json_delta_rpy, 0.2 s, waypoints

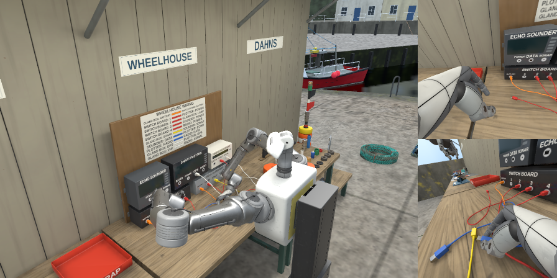R 496 -132 24, -54 43 -72, 63 78 0, 1, tips 17 38 133, 17 63 134, 7 47 70, -11 45 62. L 499 345 252, 17 -38 -91, -91 -42 0, 16, tips 15 -28 134, 16 -74 135, 7 -47 80, -11 -44 71. Base. Camera -456 1078 1168, 61 -69 -38, -76 -65 -3

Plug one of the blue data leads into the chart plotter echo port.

{"right": {"position": {"x": 0.2, "y": 0.8, "z": 20.6}, "rotation": {"roll": 6.7, "pitch": 7.6, "yaw": 0.4}, "grip": 0.00, "thumb": {"thumb_x": 3.5, "thumb_y": 33.6, "thumb_z": -16.0}, "index": {"index_x": 6.5, "index_y": -31.9, "index_z": -17.0}, "middle": {"middle_x": 0.0, "middle_y": 1.0, "middle_z": -2.0}, "ring": {"ring_x": 0.0, "ring_y": 0.5, "ring_z": -1.1}}, "left": {"position": {"x": -0.1, "y": -0.2, "z": 0.1}, "rotation": {"roll": -0.2, "pitch": -0.1, "yaw": 0.5}, "thumb": {"thumb_x": 0.3, "thumb_y": 0.0, "thumb_z": 0.0}, "index": {"index_x": -0.1, "index_y": 0.3, "index_z": 0.0}, "middle": {"middle_x": -0.1, "middle_y": 0.7, "middle_z": -0.7}, "ring": {"ring_x": 0.0, "ring_y": 0.1, "ring_z": -0.6}}, "base": {"forward": 0.2, "left": 0.6, "turn_left": 0.0}}
